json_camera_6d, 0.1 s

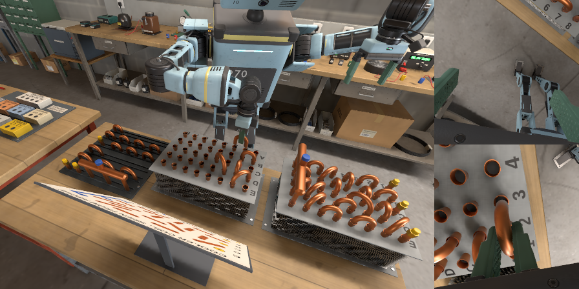R 98 -23 778, -4 74 67, 34 -62 71, 14. L 496 -216 664, -4 74 68, -100 -1 -6, 110. Base. Camera 705, 5 -74 -67
{"right": {"position": [0.098, -0.023, 0.778], "rotation": [-0.939, -0.261, 0.224, 0.341, -0.620, 0.707], "gripper": 0.014}, "left": {"position": [0.496, -0.216, 0.664], "rotation": [0.038, 0.677, -0.735, -0.998, -0.006, -0.057], "gripper": 0.110}, "base": [0.000, 0.000, 0.000]}

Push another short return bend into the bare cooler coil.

{"right": {"position": [0.097, -0.020, 0.780], "rotation": [-0.939, -0.259, 0.226, 0.340, -0.619, 0.708], "gripper": 0.000}, "left": {"position": [0.495, -0.217, 0.664], "rotation": [0.038, 0.677, -0.735, -0.998, -0.007, -0.057], "gripper": 0.110}, "base": [0.000, 0.000, 0.000]}
